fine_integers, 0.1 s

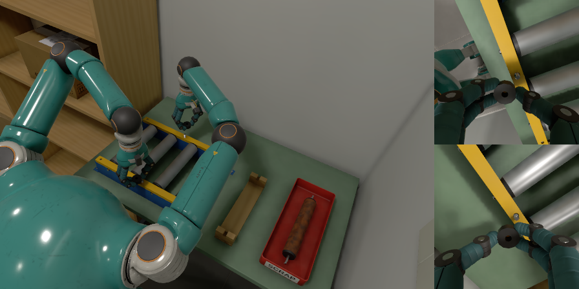R 579 12 118, -1 0 -100, -85 53 1, 18, tips 0 -18 144, 12 18 146, -12 18 146. L 286 2 117, 1 0 -100, 91 -41 1, 19, tips 0 18 144, 12 -17 146, -12 -19 146. Base. Camera -118 -433 861, 64 29 -71, 49 -87 9
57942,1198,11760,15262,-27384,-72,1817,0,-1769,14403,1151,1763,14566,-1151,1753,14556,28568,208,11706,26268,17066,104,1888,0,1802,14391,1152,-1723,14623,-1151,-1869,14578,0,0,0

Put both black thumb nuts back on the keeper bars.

56747,1371,11760,21025,-23242,-47,365,0,681,13218,1151,-243,13765,-1152,-246,13756,29640,105,11706,21471,22834,135,429,0,-674,13204,1152,354,13794,-1151,155,13792,6,1,0
